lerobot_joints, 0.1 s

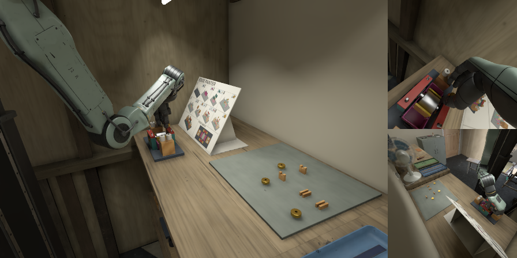R joints -53 17 97 33 -93 -53, 302 495 932, -1 3 -100, -41 91 3, 36, tips 18 24 150, 31 79 150, 8 79 150, -13 48 79. Torso joints 711. Base. Camera 383 -501 1277, 6 93 -37, 99 -9 -7
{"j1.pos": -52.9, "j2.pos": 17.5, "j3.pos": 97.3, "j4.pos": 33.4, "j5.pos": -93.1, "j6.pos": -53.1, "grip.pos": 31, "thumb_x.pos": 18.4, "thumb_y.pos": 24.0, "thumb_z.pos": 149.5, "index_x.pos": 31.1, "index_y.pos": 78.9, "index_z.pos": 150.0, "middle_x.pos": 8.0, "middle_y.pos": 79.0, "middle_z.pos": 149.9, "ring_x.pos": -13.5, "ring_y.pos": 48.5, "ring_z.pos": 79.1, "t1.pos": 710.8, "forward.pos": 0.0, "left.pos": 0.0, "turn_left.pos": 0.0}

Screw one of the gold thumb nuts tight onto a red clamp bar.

{"j1.pos": -53.0, "j2.pos": 17.4, "j3.pos": 97.4, "j4.pos": 33.6, "j5.pos": -93.0, "j6.pos": -52.9, "grip.pos": 19, "thumb_x.pos": 23.2, "thumb_y.pos": 39.4, "thumb_z.pos": 147.5, "index_x.pos": 30.8, "index_y.pos": 78.4, "index_z.pos": 149.6, "middle_x.pos": 8.0, "middle_y.pos": 79.5, "middle_z.pos": 149.8, "ring_x.pos": -13.4, "ring_y.pos": 48.5, "ring_z.pos": 78.8, "t1.pos": 710.8, "forward.pos": -0.3, "left.pos": 0.0, "turn_left.pos": 0.1}
